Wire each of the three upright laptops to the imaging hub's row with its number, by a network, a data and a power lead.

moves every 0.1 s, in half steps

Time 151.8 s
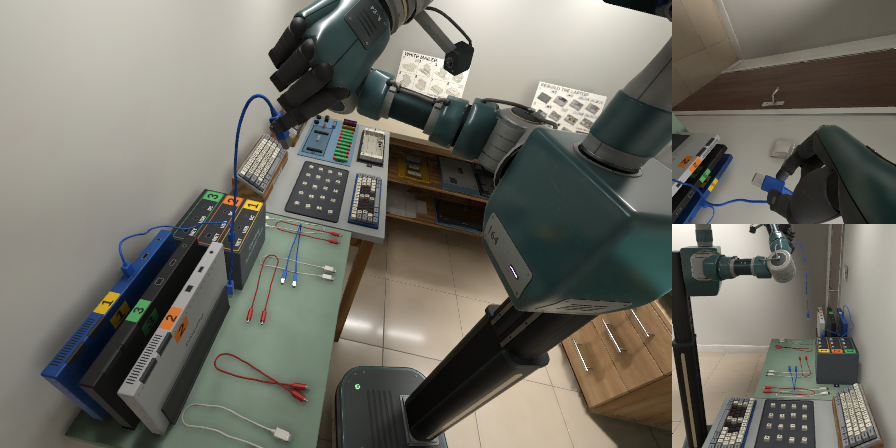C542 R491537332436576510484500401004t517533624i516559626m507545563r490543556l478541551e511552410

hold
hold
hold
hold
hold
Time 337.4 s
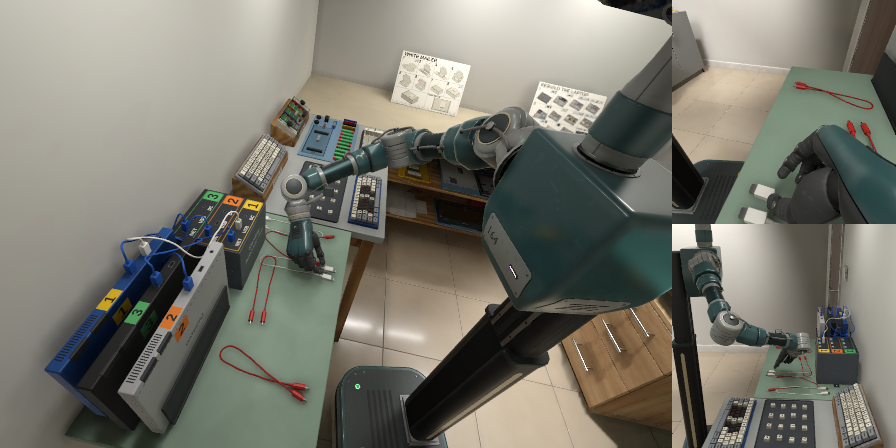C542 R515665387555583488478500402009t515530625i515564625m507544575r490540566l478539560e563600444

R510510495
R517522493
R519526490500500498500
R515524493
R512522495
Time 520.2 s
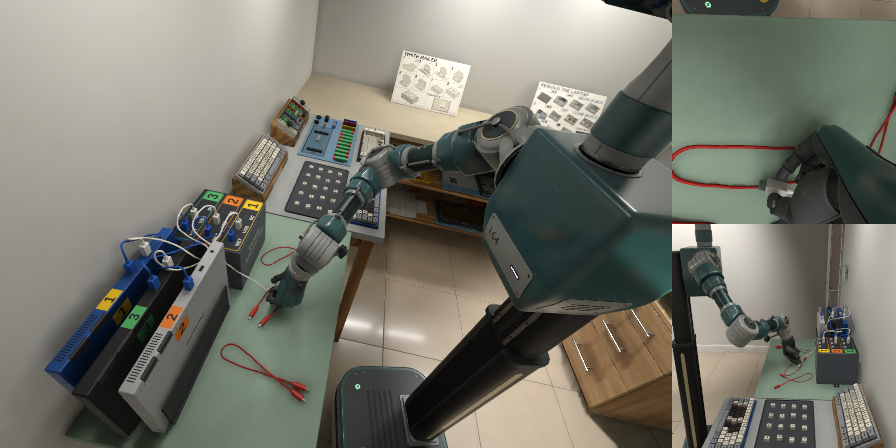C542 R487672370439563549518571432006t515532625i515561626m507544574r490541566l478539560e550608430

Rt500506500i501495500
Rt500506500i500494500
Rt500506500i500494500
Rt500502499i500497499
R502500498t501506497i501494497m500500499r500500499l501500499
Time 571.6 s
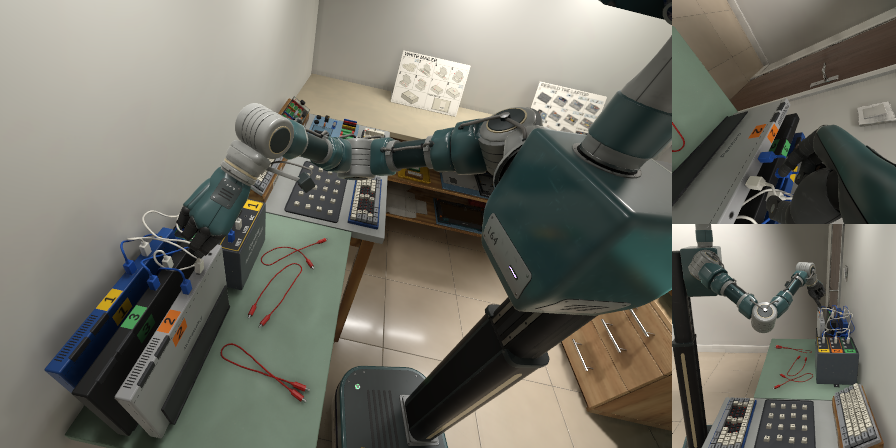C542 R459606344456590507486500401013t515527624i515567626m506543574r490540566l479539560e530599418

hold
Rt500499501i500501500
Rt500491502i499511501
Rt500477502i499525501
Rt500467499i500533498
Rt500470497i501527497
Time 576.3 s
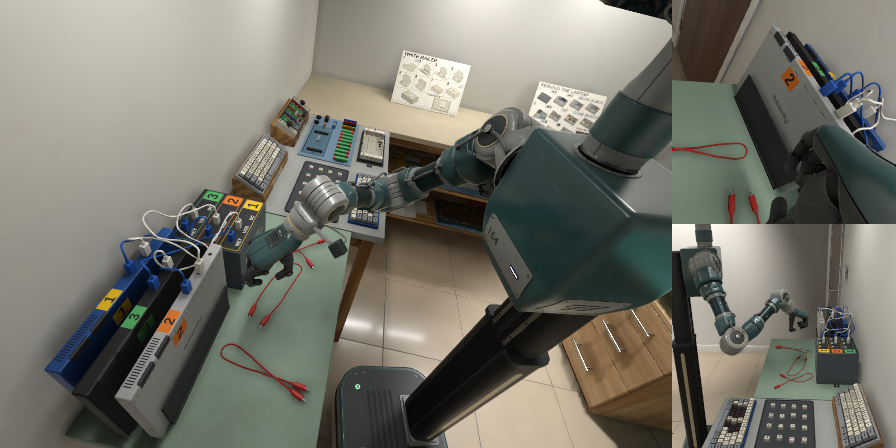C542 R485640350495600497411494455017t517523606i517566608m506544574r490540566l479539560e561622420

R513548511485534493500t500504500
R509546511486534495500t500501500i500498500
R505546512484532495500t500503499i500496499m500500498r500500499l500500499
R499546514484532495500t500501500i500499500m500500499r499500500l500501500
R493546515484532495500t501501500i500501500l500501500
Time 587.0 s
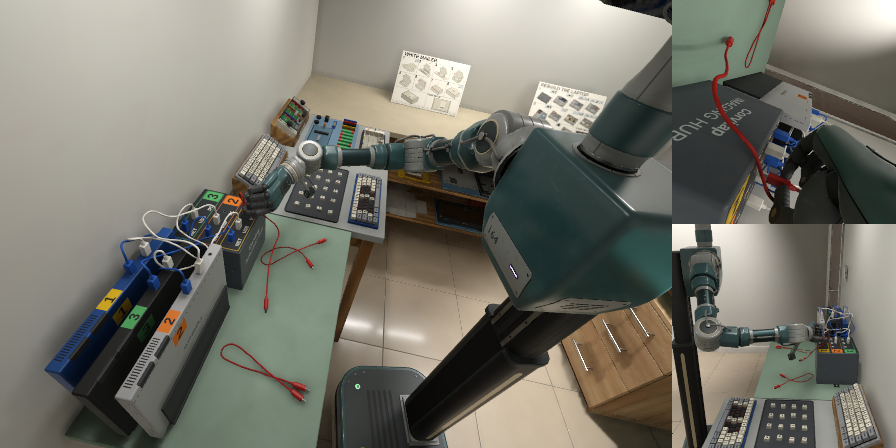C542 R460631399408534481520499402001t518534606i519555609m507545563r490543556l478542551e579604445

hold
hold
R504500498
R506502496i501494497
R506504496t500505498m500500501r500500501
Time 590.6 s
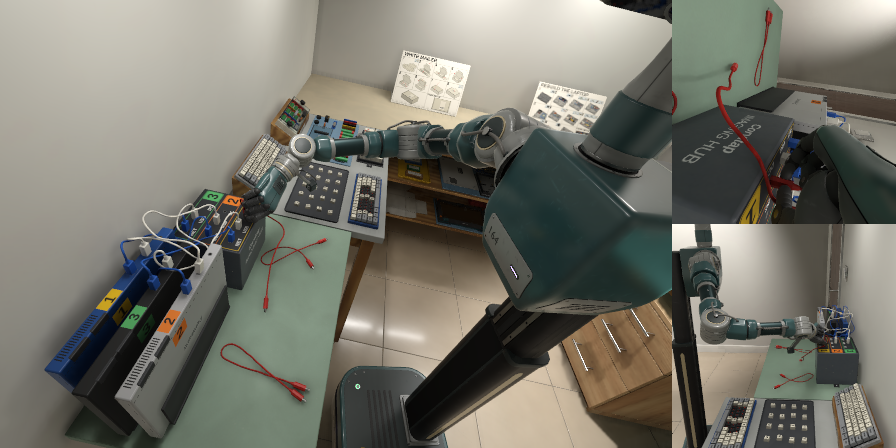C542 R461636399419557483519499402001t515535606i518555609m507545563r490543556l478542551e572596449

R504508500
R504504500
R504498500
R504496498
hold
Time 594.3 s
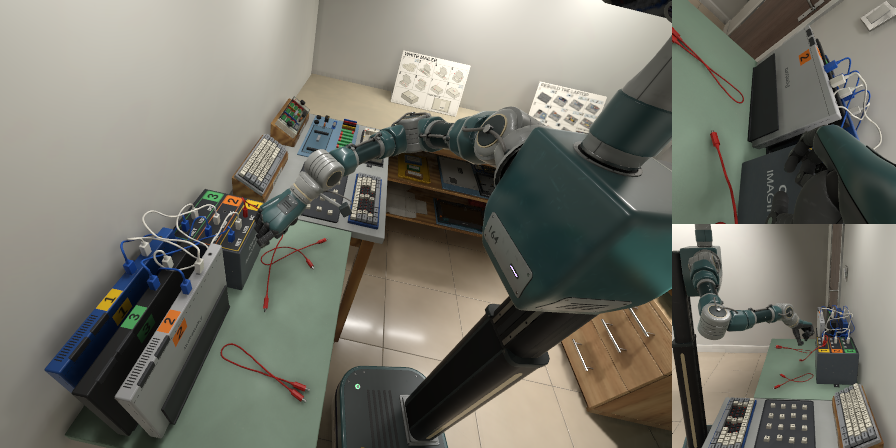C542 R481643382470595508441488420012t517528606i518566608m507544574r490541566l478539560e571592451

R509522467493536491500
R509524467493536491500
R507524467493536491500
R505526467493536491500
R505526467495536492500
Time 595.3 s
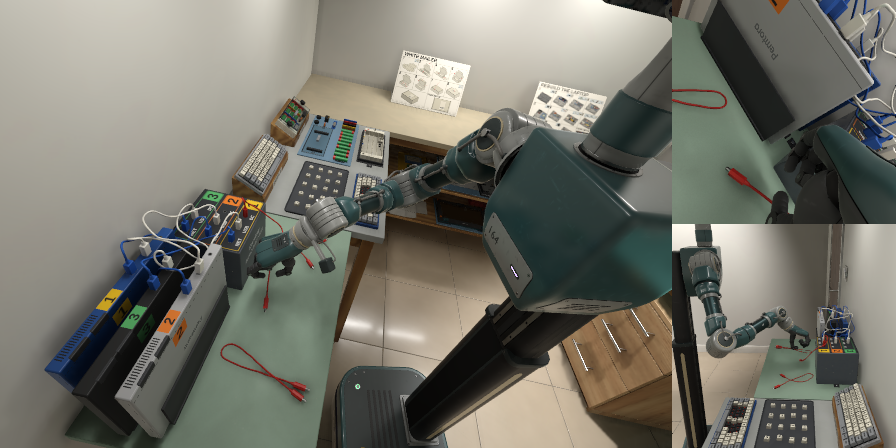C542 R484657367492599510403495475012t517528606i518566608m507544574r490541566l478539560e571622425

R496538472497532492500
R494542478498526494500
R497542484498520496500
R499528490
hold
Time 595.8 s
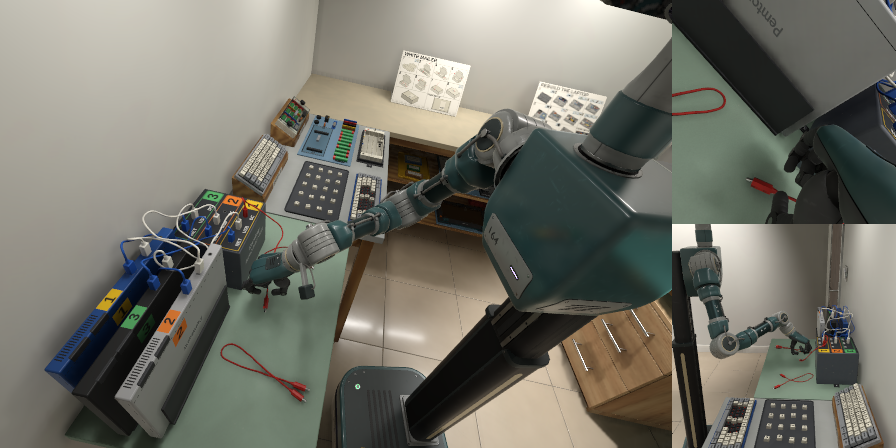C542 R483667362499600508400499496012t517528606i518566608m507544574r490541566l478539560e570629414

hold
hold
hold
R502512500
R502526500502500502500
R502534500502500504500
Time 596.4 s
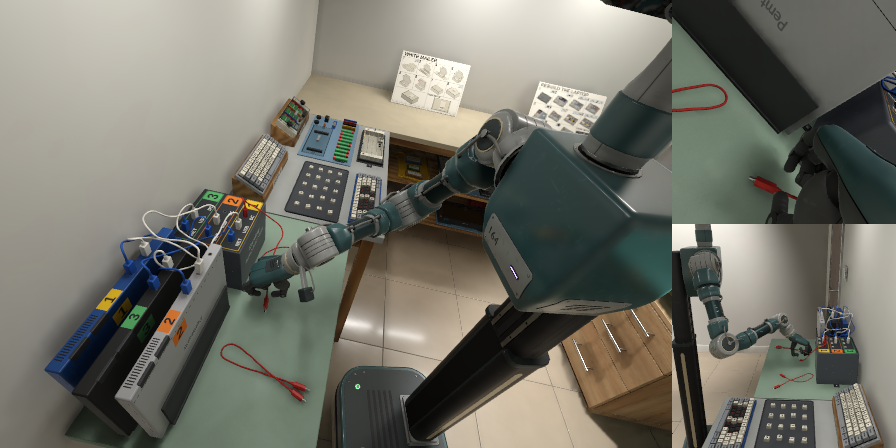C542 R483670362499600509400499496012t517528606i518566608m507544574r490541566l478539560e571629414

R502528498
R502526498500498502500
R502522498
R502518500
R502512498
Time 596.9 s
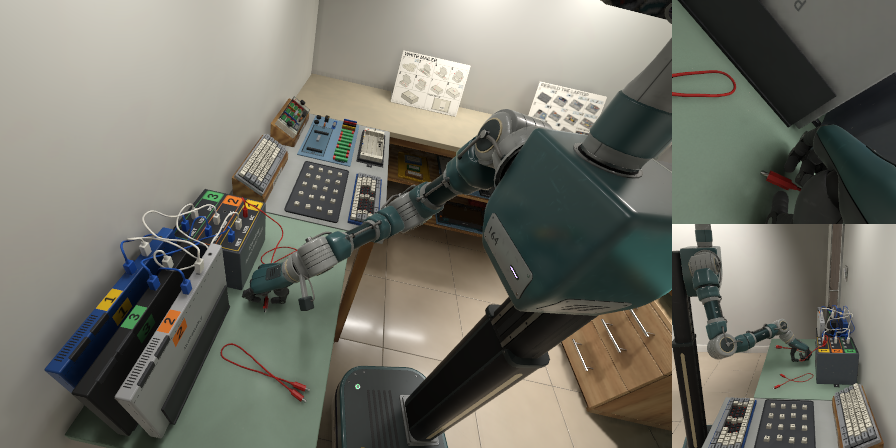C542 R482677362497600509400497495012t517528606i518566608m507544574r490541566l478539560e573630413

R502506498
hold
hold
hold
R502502498
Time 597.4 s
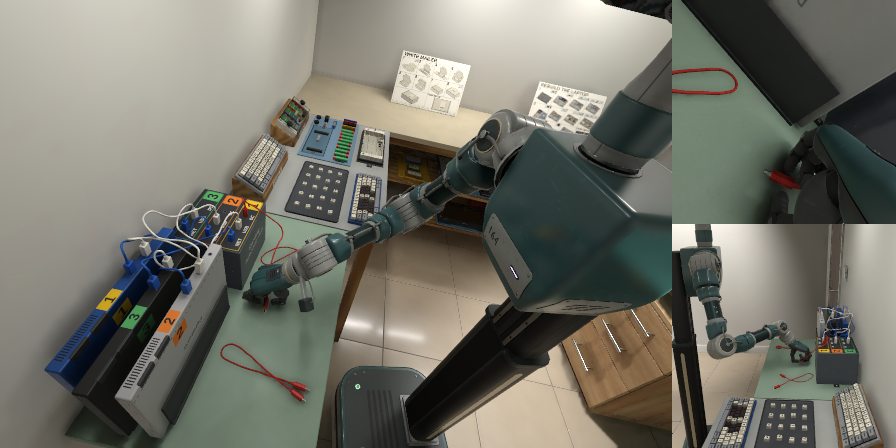C542 R482678362497600509400497495012t517528606i518566608m507544574r490541566l478539560e573630413

R502504498
R502504498
hold
hold
Rt500500501
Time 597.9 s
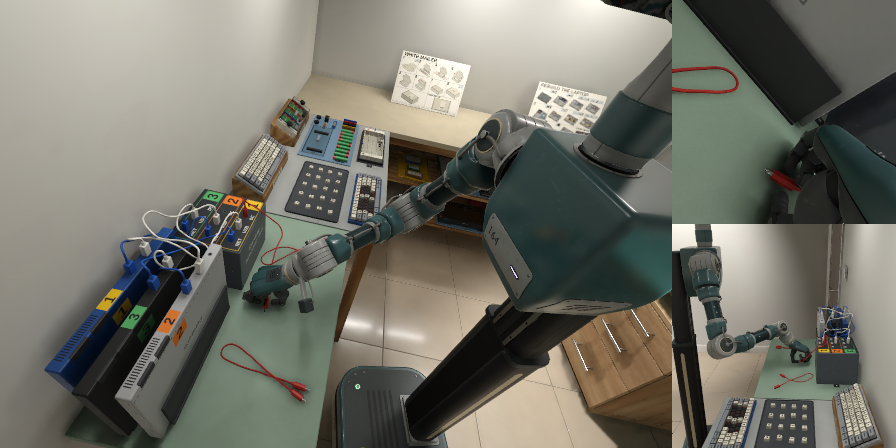C542 R482678362497600509400497495012t517528606i518566607m507544574r490541566l478539560e573630412

hold
Ri499500501
R502502500
R502506500
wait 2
R502504498t500505500i500495500
R502502498
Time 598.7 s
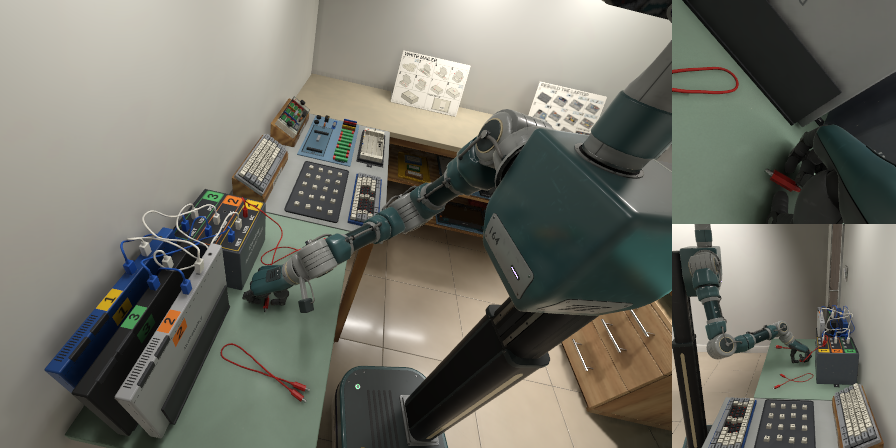C542 R482678362496600509400497495011t517529606i517565608m507544574r490541566l478539560e573630412

hold
R504500498i500495500
Rt500501500
Rt500502500i500495500
Rt500503500i500495500
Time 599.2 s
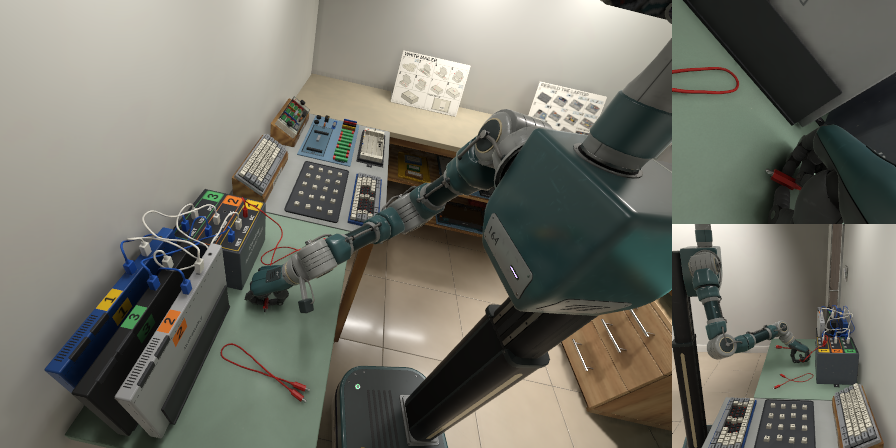C542 R482678362497600509400497495003t517533606i518558608m507544574r490541566l478539560e573630412

R502498498t500499500i500500501
R502484496502498502500t501502498i501498498m500500499r500500499l500500499
R502466496504494502500t501506496i501495496m500500497r500500497l501500497
R500448496508488501500t502511495i502490495
R500438494510482501500m500500497r500500497l501501497
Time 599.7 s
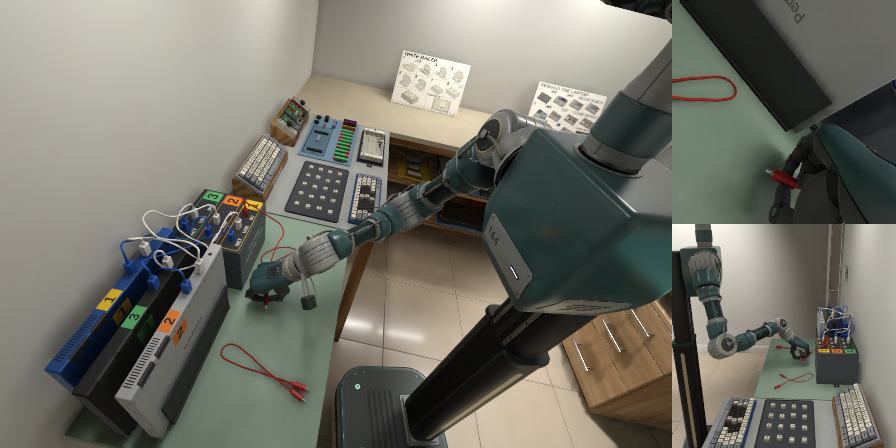C542 R482672361495599512401497490000t518535605i519555606m507544572r490541564l479539557e572629414

R497430492512474503500m500500497r500500497l501500498
R495422492512470505500t500505498i500496498m500500497l500500498e463470533
R494418495514468505500t500504499i500497499m500500497r500500497l500500498
R492418497515466507500m500500497l500500498
R490420497513466509500t500502500i500499500m500500497r500501497l500501498
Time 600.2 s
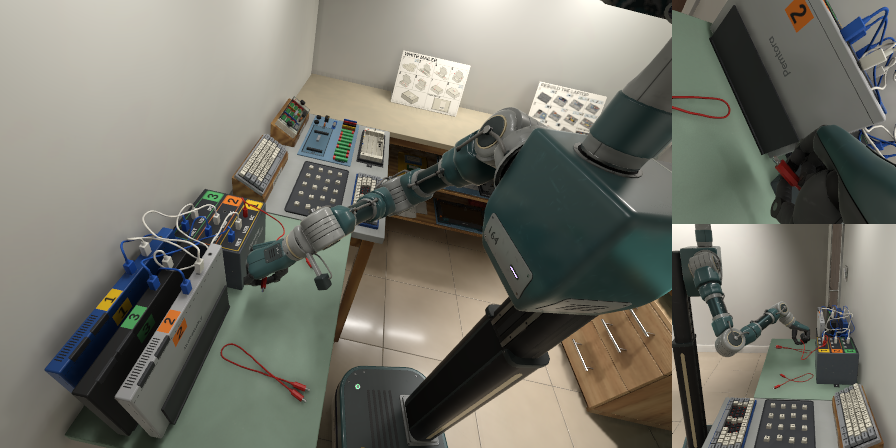C542 R480652361486597522407495464000t518540605i520551606m507544567r490540560l479540554e563622421

R490422497513466509500i500498500m500500497r500501497l500501498
R486422499513466509500t500504499i500497499m500500497l500501498
R484424499511466511500m500501498r500501498
R480424502511466513500i501496498l500501499
R478426502511468513500i500497499r500502499
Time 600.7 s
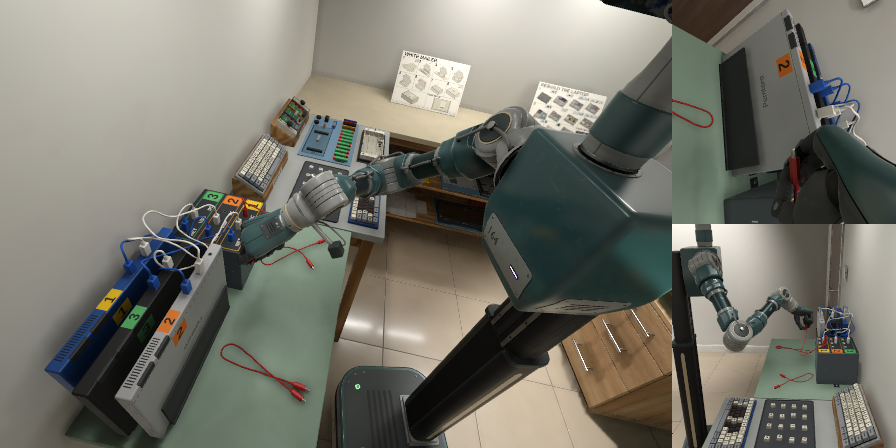C542 R475632361470592526423493436000t518540605i519551607m507545563r490542556l478541551e554612429

R476428502511468513500
R474432502509468513500
R470436502509468515500i501496498
R466438503509468517500t501505497i501495497
R464442503509468517500t501506497i501494497
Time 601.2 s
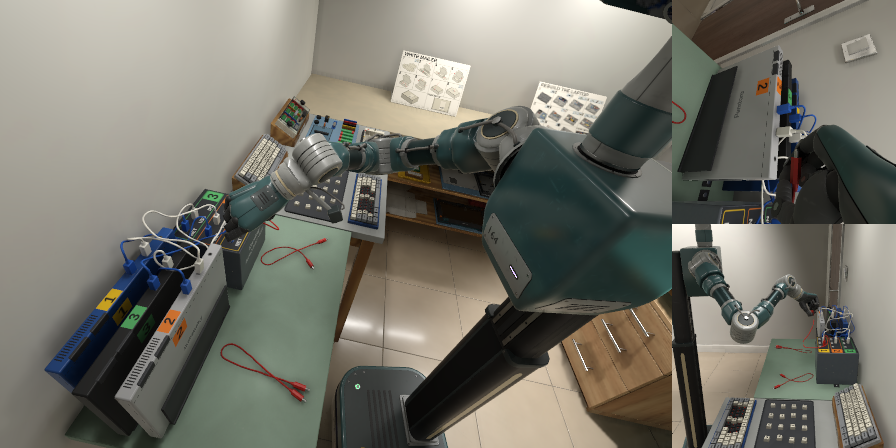C542 R467614362451584522446491416000t518540606i519551607m507545563r490543556l478542551e548602434

R462446503510468519500t501508496i501493496
R458450501510470521500
R456456502508470521500t501510495i501491495
R454462500508472521500
R454466500508472523500
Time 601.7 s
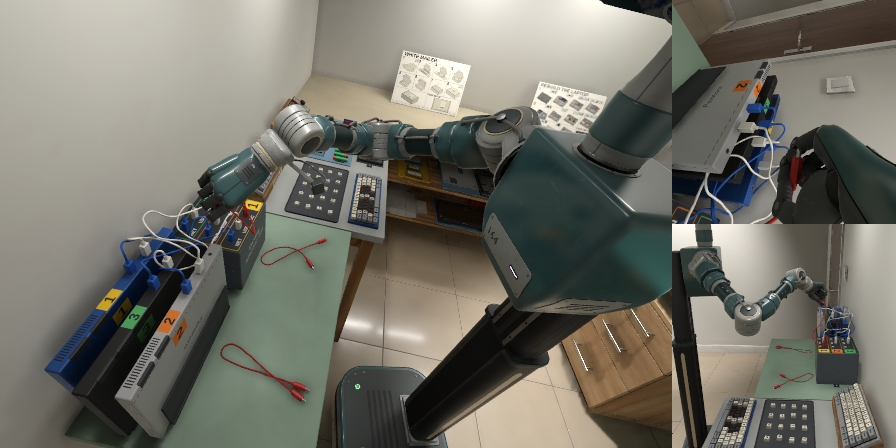C542 R454601363432572513473491404000t517541606i521550607m507545563r490543556l478542551e544594437

R452472498508472525500i501492495
R450478498506474528500t502508496i501493496
R450484496506474528500
R450492496506476528500t503509495i502492495
R449498494506476530500
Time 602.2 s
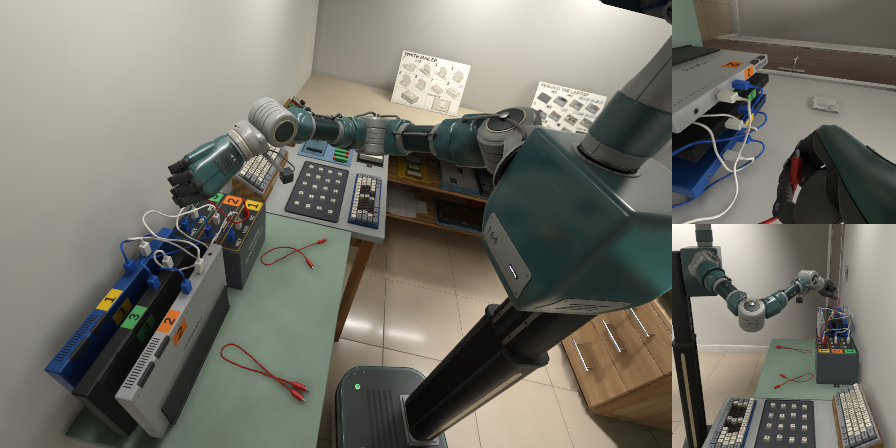C542 R441595362417555500496494400000t517540606i519550608m507545563r490543556l478542551e540591436

R449508492504476530500t502510495
R451514494504478530500
R455524494504482528500t502510494i502491494
R465536493504486524500
R475540494501490518500t502511494
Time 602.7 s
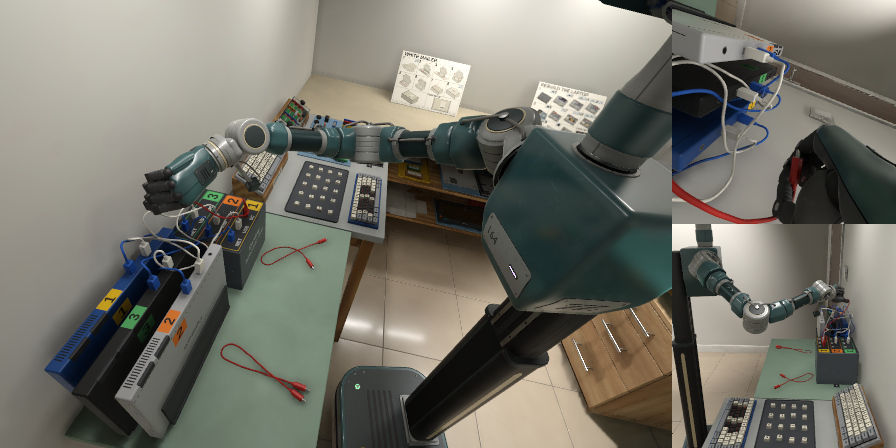C542 R427600360407532484517500401000t517540606i519550608m507545563r490543556l478542551e537595430

R490528495501494510500
hold
hold
hold
hold
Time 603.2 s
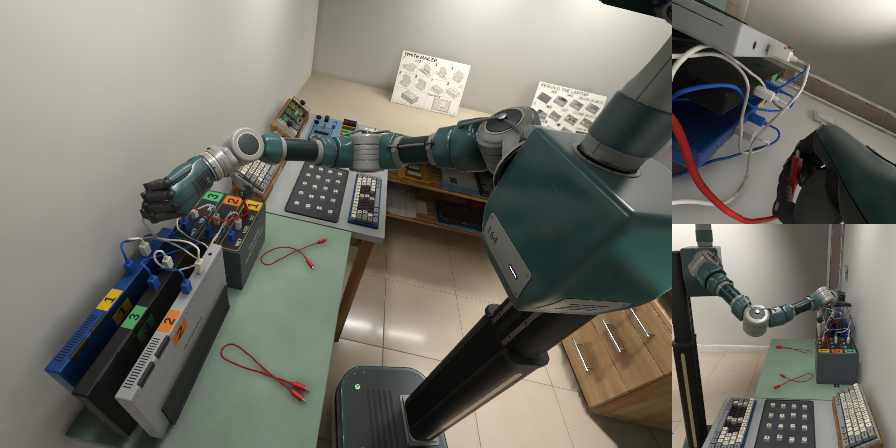C542 R425603360406528482519500402000t517540606i519550608m507545563r490543556l478542551e537599428

hold
R522494504502500496500
R543488515501500492500
R561490529503502484500
R570496540504504478500
R576506546504506472500e545456563
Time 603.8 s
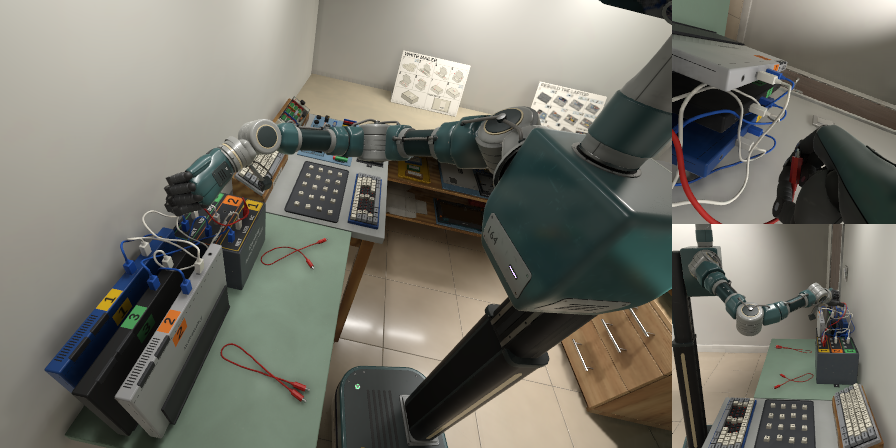C542 R436602366409538484518500402000t517540606i519550608m507545563r490543556l478542551e544594437

R582518549503506468500
R582528547505506463500
R580538542505506463500
R577550532503508464500
R574558526503508464500t502509495i502492495
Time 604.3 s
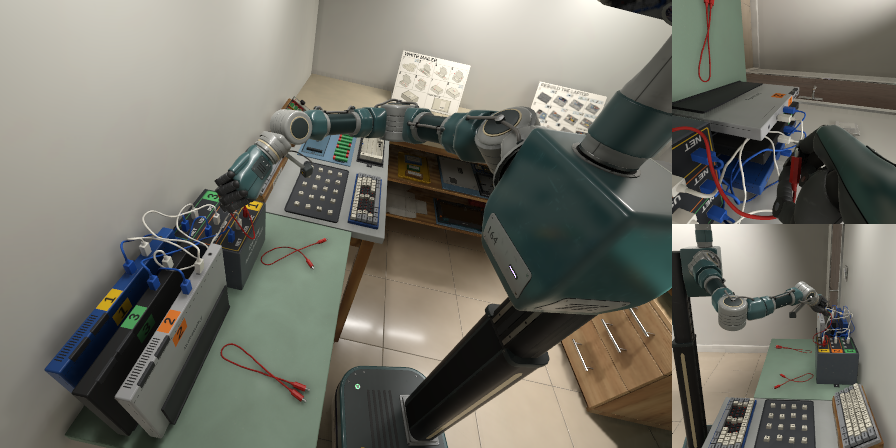C542 R457612378424565491511499401000t517540606i519550608m507545563r490543556l478542551e557584450

R570566518503508464500t502508495i502493495
R565572511503508466500t502509495i502492495
R560578503503508466500t502510494i502491494
R556582495503508464500t502511494
R551586490503508464500t502508496i502493496
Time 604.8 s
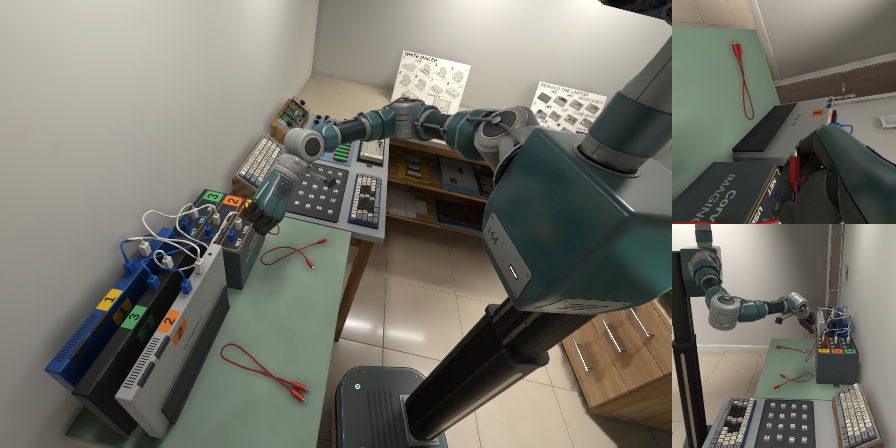C542 R474632381448586497503499400000t517540606i519550608m507545563r490543556l478542551e562583453

R547588486503508464500t501505497i501495497
R543590482501506464500t501506497
R536592479501506466500t502507496i502494496e482534475
R532592475501506466500e478536472
R528590476499506468500i500494496
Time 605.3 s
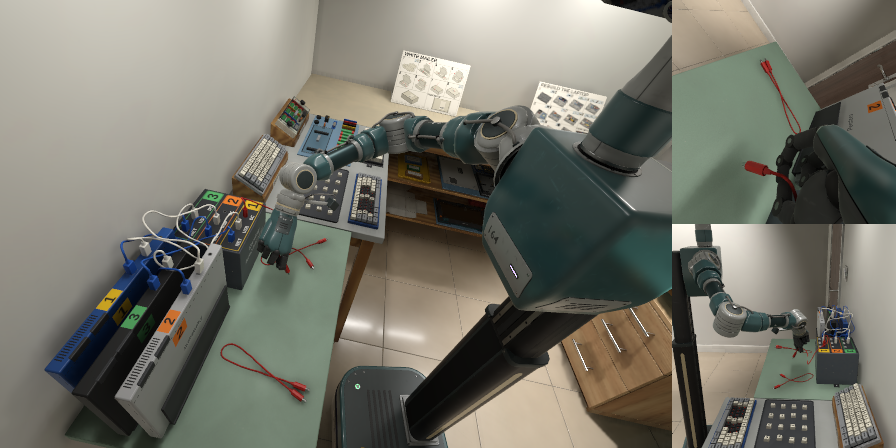C542 R486657377478598501497500400000t517541606i524549607m507545563r490543556l478542551e558592447

R522584478500506474500i497496497
R517574483500504480500
R511560487501502486500
R505546492499502492500i499494497
R504526496i499494496
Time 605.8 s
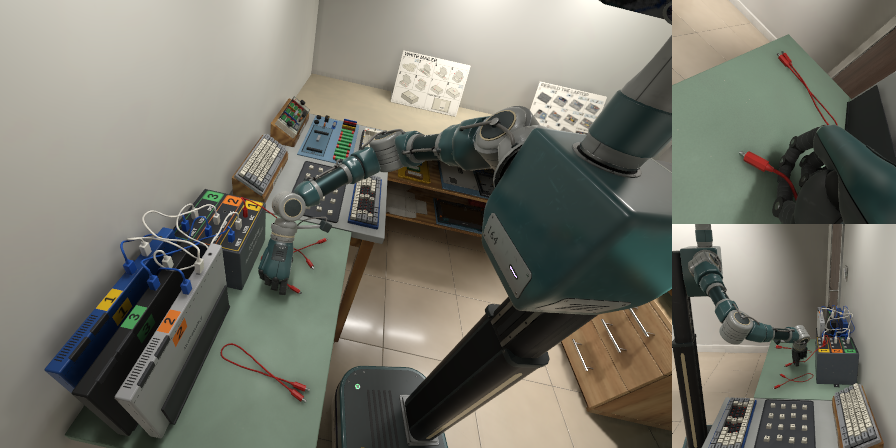C542 R490676373496600500493500400000t517541606i522550607m507545563r490543556l478542551e555601439

Rt502507496
Rt502508495i498494496
Rt502509495i497494496
Rt502510495i499492495
Ri501491494
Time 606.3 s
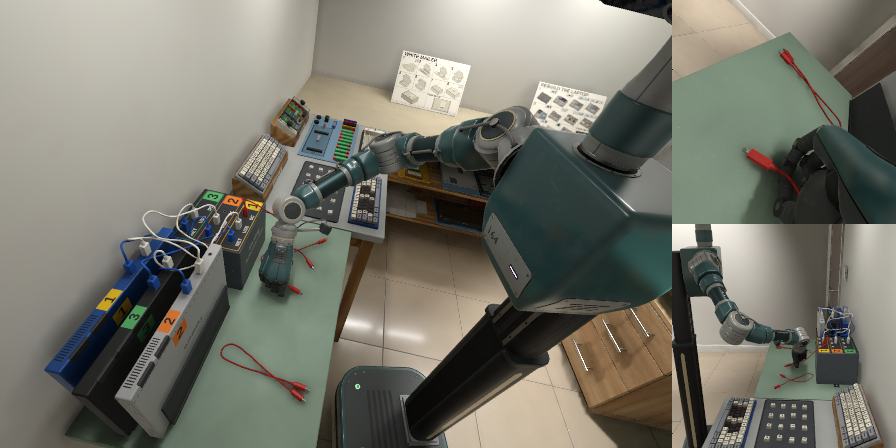C542 R490677373496600500493500400000t516541606i520550607m507545563r490543556l478542551e555602439

Rt503510494
hold
hold
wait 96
Rt503506496i501495496m500499501r500499501l501499501
Rt502497499i499505499m500497504r500498504l501498503
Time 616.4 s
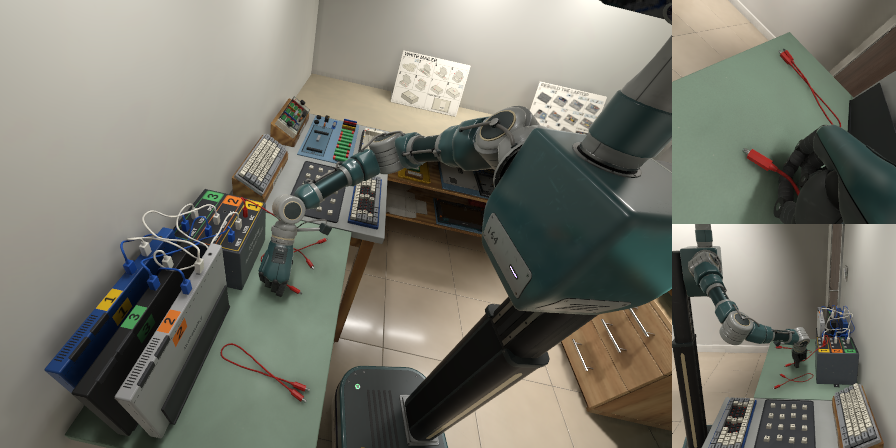C542 R490677373496600500493500400000t516541606i519550607m507545563r490543556l478542551e555602439

Rt502489501i498514500m499499509r500499506l501497506
Rt501487502i498515501m499499506r500498508l500498506
Rm500500503
Rt500496499m500500502l500500503
Rt500499499m500500504r500500502
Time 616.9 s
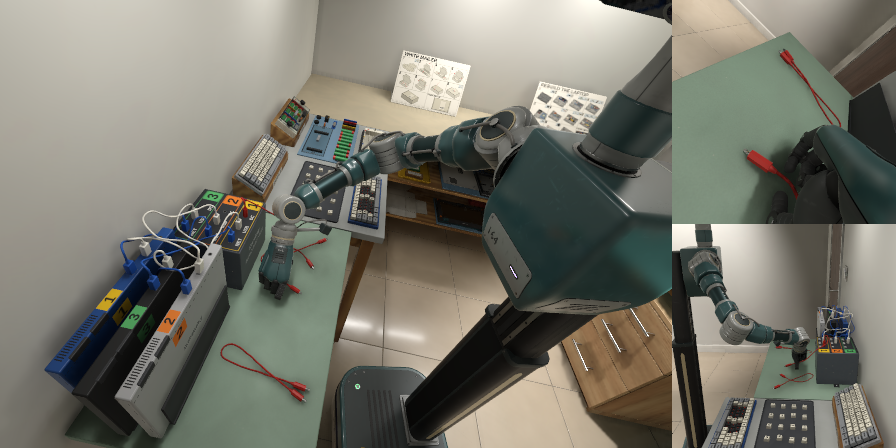C542 R490677373496600500493500400012t517528607i517566608m506543571r490540565l478539558e555602439

hold
hold
R510496497500512498500
R520492496500524496500
R530492498500530494500
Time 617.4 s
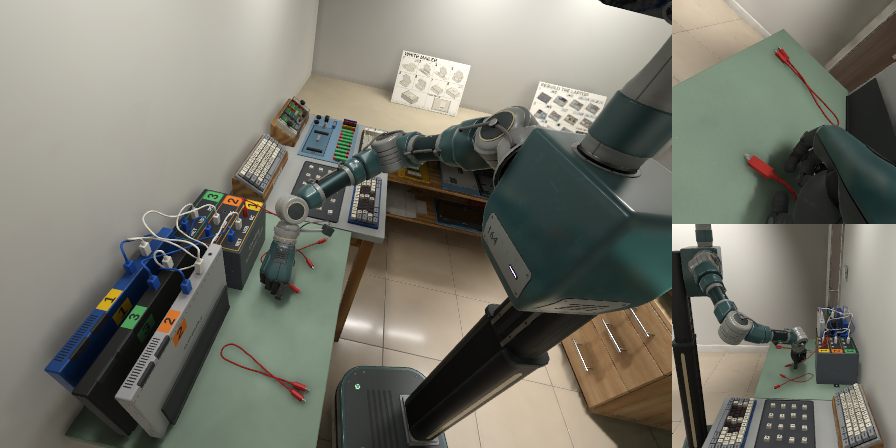C542 R492677373497600500485500401012t517528606i517566608m506543574r490540566l478539560e557601441

R536494497500528494500
R532498495
R522502496
R510502497500502500500
hold
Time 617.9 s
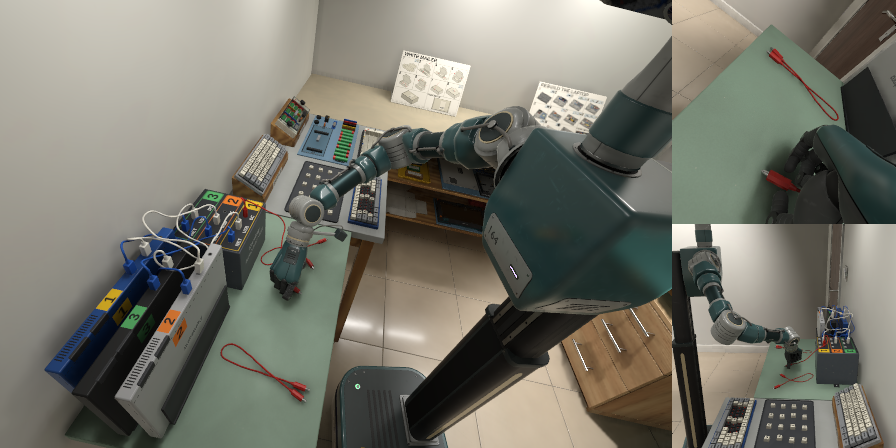C542 R498676373500600500472500404012t517528606i517566608m506543574r490540566l478539560e561599444

R504498498500500500500
hold
hold
R502500498
R502500498500500498500
R500502498495500486500
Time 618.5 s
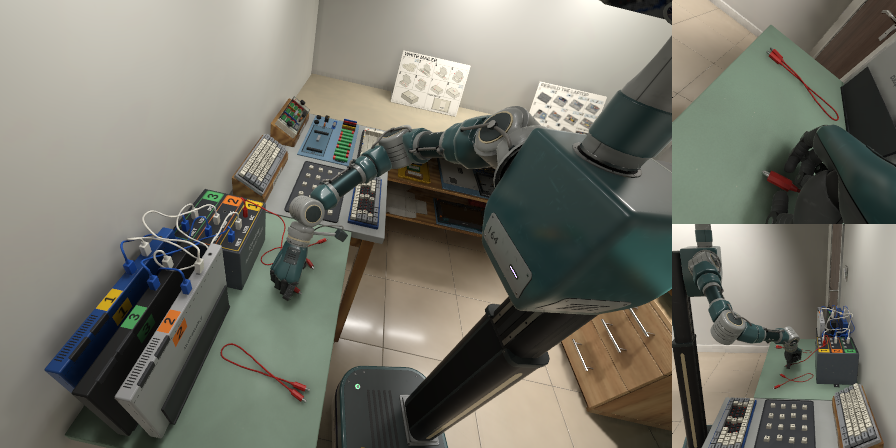C542 R498676373501600500472500404012t517528606i517566608m506543574r490540566l478539560e561599444

R498504500492502473500
R496506500491504465500
R498504498491502467500
R500502498494502478500
hold
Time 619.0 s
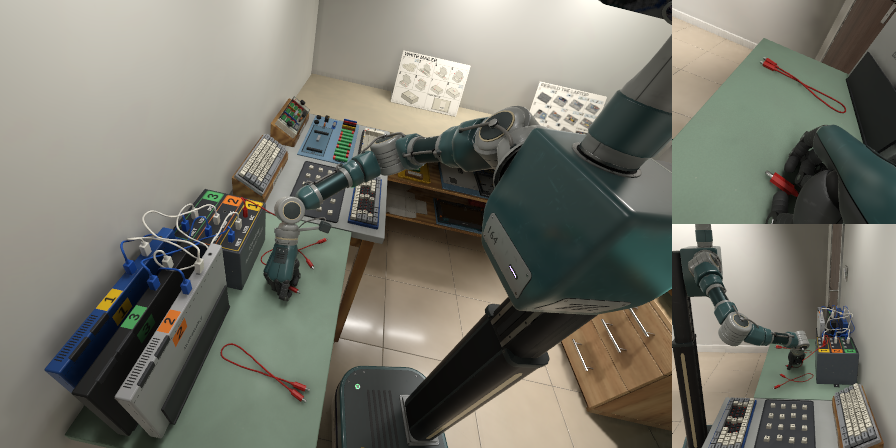C542 R498678372526596492471500404012t517528606i517566608m506543574r490540566l478539560e556603439

R504498498500500500500
hold
R502500500500502500500
R500502502494510496500
R498502504487520493500
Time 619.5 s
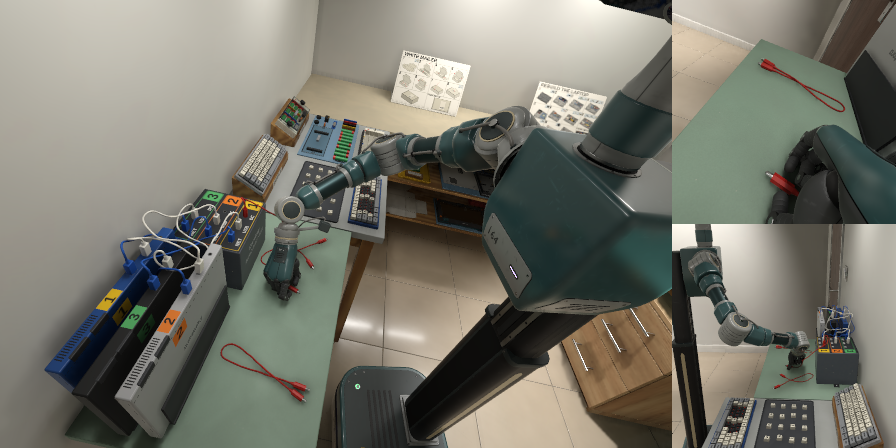C542 R498678372527596490468499405012t517528606i517566608m506543574r490540566l478539560e556603439

R498504504485526491500
R498502504487524491500e515502507
R500502502492516495500
R502502500
hold
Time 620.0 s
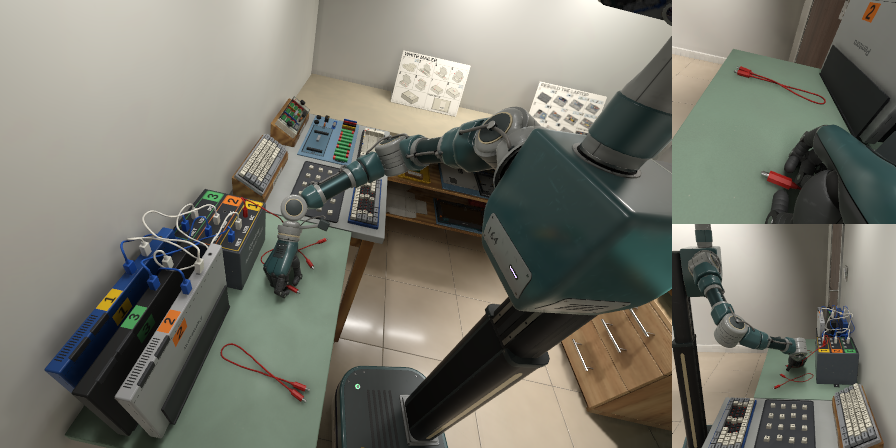C542 R498678373529593476452492412011t518528606i517566608m506543574r490540566l478539560e560604440

hold
Rt500504501i501495500
hold
Ri501495500
Ri500495500
Rt499502500i500495500
